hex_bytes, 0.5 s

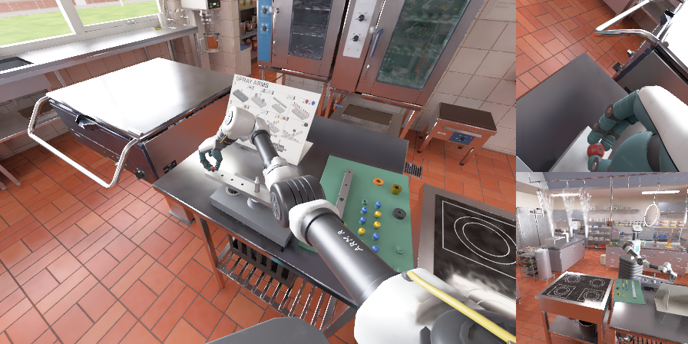R -163 518 566, -2 100 -4, -94 0 33, 9, tips 13 34 124, 24 57 125, 6 59 125, -10 43 56, -22 41 51. Base. Head -17 44. Camera 622, 0 69 72, 100 0 0

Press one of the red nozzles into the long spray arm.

7FC80382683A816802FFF800800800800800800800800800800800800800800800800800800800800
